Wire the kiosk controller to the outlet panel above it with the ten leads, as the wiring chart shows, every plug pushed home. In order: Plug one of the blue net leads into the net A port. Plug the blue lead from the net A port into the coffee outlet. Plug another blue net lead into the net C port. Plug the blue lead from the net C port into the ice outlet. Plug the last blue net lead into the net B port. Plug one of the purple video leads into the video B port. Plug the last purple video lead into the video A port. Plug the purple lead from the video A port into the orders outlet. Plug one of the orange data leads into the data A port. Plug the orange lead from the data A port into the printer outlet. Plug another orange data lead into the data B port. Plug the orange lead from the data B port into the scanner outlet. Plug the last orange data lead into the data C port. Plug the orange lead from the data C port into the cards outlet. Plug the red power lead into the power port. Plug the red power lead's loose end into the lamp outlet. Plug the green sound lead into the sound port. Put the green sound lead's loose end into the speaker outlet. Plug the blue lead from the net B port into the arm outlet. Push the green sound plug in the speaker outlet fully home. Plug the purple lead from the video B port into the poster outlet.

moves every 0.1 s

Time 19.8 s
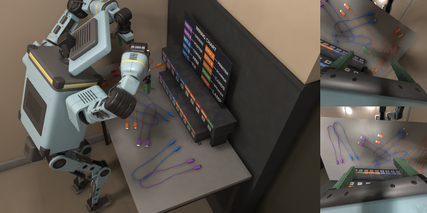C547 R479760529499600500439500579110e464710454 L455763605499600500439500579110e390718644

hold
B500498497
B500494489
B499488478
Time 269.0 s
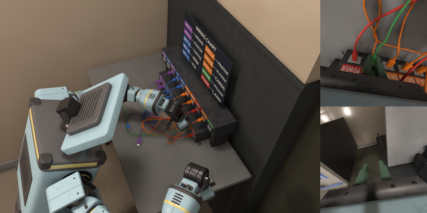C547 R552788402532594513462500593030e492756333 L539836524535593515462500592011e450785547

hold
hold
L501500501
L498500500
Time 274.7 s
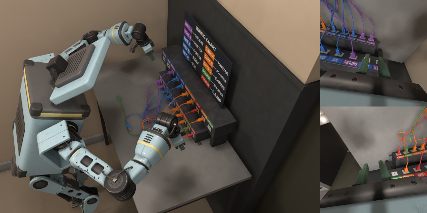C547 R526788462532594512463500593030e466756393 L491789622532594512462501593025e404765633

B500506500
hold
hold
hold
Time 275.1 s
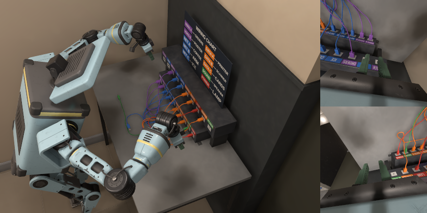C547 R526789463532594512463500593030e465756395 L490789623532594512462500593025e403765634

hold
hold
R492502507500497500495
R484504515500494500500
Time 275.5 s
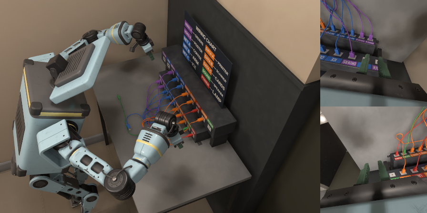C547 R524789465531594513460500592025e465756394 L490789623532594512462500593025e403765634

R477506528500490500500
R473507540500487500500
R471508546500485500500
R470508546500484500500e514495520
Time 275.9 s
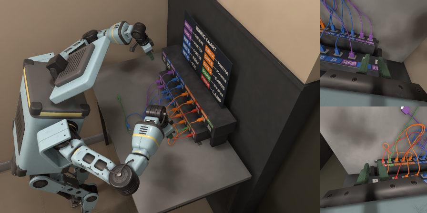C547 R512792482528594519443501582025e469756399 L490789623532594512462500593025e403765634

R469508546500484500500e514494522
R469507546500485500500e515496526
R469508547500485501500e516497528
R470508547501485501500e515496531
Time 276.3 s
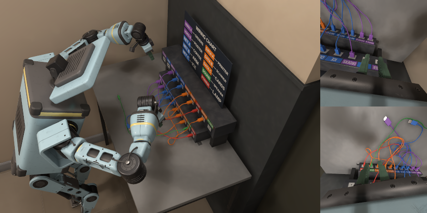C547 R499796502523594525425500567025e476754410 L490789623532594512462500593025e403765634

R469509547501484500500
R469508546500484500500
R469508546500485500500
R470508546501485500500e510498541
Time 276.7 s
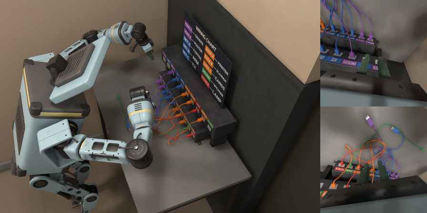C547 R485800522516594529412500548025e482754427 L490789623532594512462500593025e403765634

R470508546501485500500
R470508545500485500500
R473508539500487500500
R478505533501489500500
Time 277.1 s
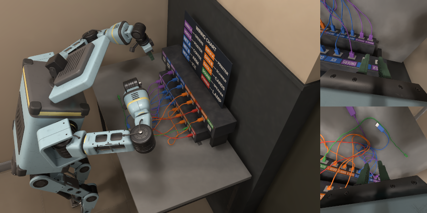C547 R473803541510594532404500528025e485754445 L490789623532594512462500593025e403764634

R484504524501492500500
R489503517500494500500e500500517
R494502509e500498508
R498500503500499500500
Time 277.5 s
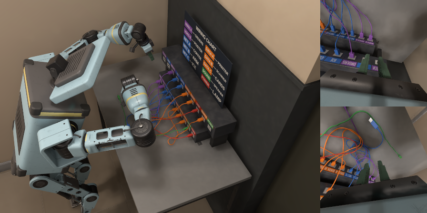C547 R469804547507594533402500521025e485754454 L490789623532594512462500593025e403765634

hold
hold
hold
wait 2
R501500499
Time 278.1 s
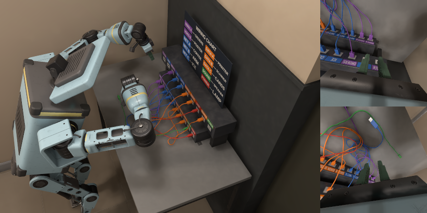C547 R469804547507594533402500521025e485754454 L490789623532594512462500593025e403765634

hold
hold
hold
R494504508500497500500
R488508517500493500500
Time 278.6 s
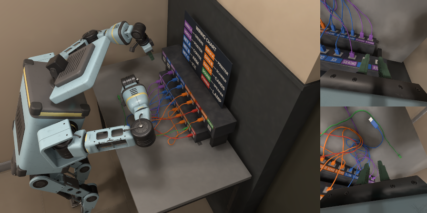C547 R468804548507594533402500519025e485755455 L490789623532594512462500593025e403765634

R482513526500490500500
R477515533500488500500
R474517536500487500500e493508538
R474517537501486500500e491509538
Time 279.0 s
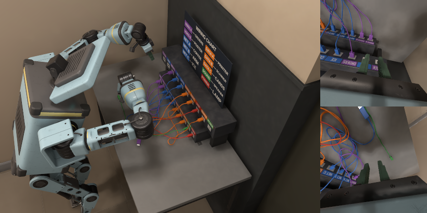C547 R460810559501594534400500504025e483758469 L490789623532594512462500593025e403765634

R474518537501486500500e489513538
R473518538500486500500e486513539
R473517538500486500500e483512539
R474518536501487500500
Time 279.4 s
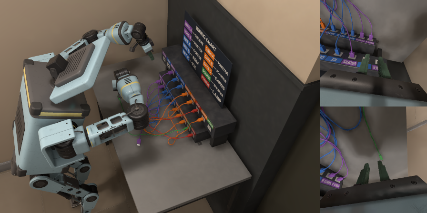C547 R447819578493594533402500480025e477764486 L490789623532594512462500593025e403765634

R476520533501488500500
R480523528500489500500
R488522517500493500500
R495519507
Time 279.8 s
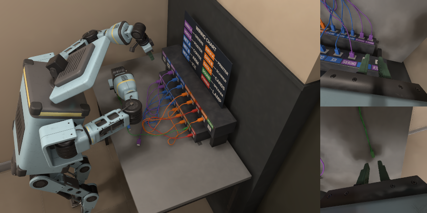C547 R438828589488594531406499465025e469771498 L490789623532594512462500593025e403765634

R499511502
R500504500501500499500
hold
R501500500500500500500
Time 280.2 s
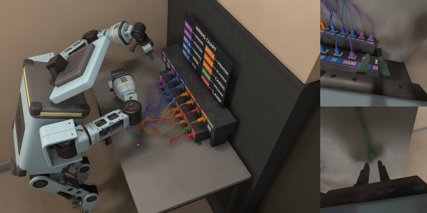C547 R438831590488594532406500465025e469773499 L490789623532594512462500593025e403765634

hold
hold
R499508501
R499517502500499500500e498506502
